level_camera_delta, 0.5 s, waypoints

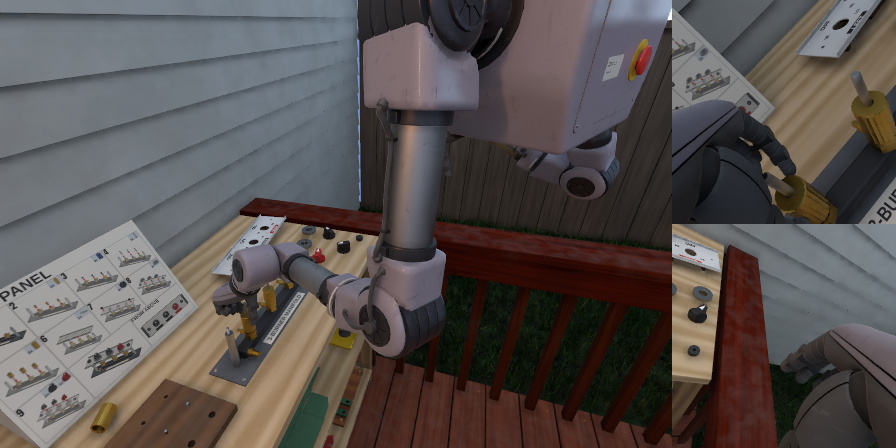R 285 400 1037, 0 100 0, -64 1 77, 96, tips 15 -12 123, 26 105 124, 5 106 125, -16 106 122, -40 102 103. L -241 585 613, 2 100 0, 79 -2 -61, 21, tips 15 -21 125, 23 -72 126, 5 -43 74, -11 -40 66, -27 -38 59. Base. Camera 686, -2 49 87, 100 4 0

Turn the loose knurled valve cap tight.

R500500500t500500500 L503499498498371502499t500500500i500500500m500500499r500500500l500500499 B500500500
